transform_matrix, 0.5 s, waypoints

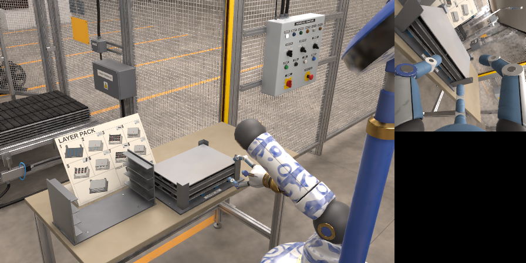R 575 -192 964, 98 1 -19, 10 -87 49, 78, tips 0 -47 147, 40 24 147, -41 24 147. Base. Camera -311 844 1773, 67 -61 -43, -67 -74 1
matrix: 0.160 0.098 0.982 0.575 0.498 -0.867 0.006 -0.192 0.852 0.488 -0.188 0.964; gripper: 0.078; thumb: 0.000 -0.047 0.147; index: 0.040 0.024 0.147; middle: -0.041 0.024 0.147
base: 0.000 0.000 0.000

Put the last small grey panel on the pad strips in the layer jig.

done
